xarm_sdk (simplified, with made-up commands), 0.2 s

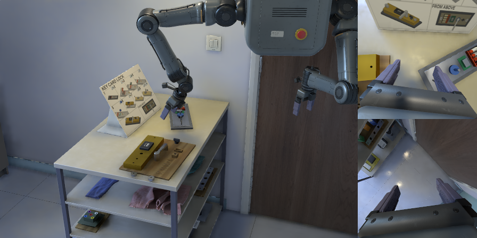R 235 -176 107, 9 7 -99, 63 -78 1, 94. L 165 514 102, 23 44 -87, 88 -48 -1, 86. Base. Camera -1853 307 1040, 90 7 -43, 7 -100 -1
right.set_servo_cartesian([235.1, -175.6, 107.0, 179.6, -6.6, 39.1])
right.set_gripper_position(850)
left.set_servo_cartesian([165.4, 514.0, 102.4, -179.5, -29.6, 61.2])
left.set_gripper_position(776)
base.move(0.0, 0.0, 0.0)

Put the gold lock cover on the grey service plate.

right.set_servo_cartesian([235.3, -175.7, 107.0, 179.5, -6.6, 39.1])
left.set_servo_cartesian([119.0, 531.3, 102.1, -179.5, -29.6, 64.2])
base.move(0.0, -0.1, 0.0)
